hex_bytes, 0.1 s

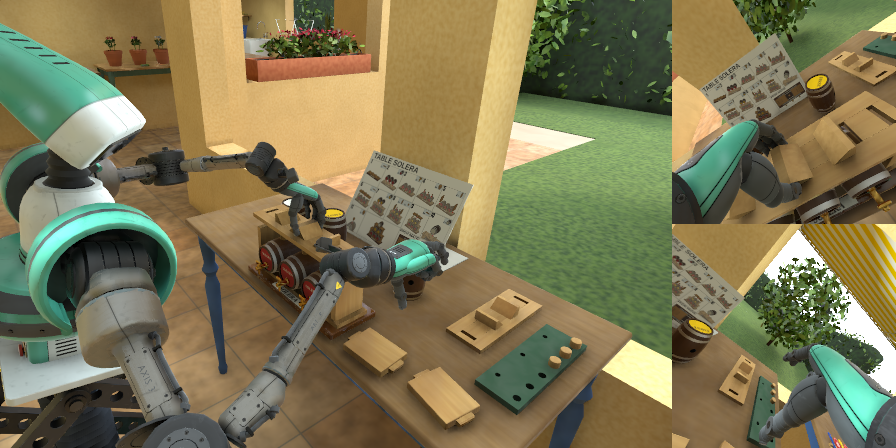R 172 461 697, 48 83 29, 65 -55 52, 96, tips 15 -12 123, 24 104 125, 6 106 126, -10 40 66, -22 40 59. L -63 505 1002, 7 99 -9, -78 0 -62, 54, tips 15 -13 125, 21 -82 126, 4 -82 126, -13 -82 122, -28 -77 109. Base. Camera 712, 1 44 90, 100 -2 0

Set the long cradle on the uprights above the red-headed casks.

8008008008008008000008008008008008008008008008008008008008008008007F87FD82E80080080096E800800800800800800800800800800800800800800800800800800
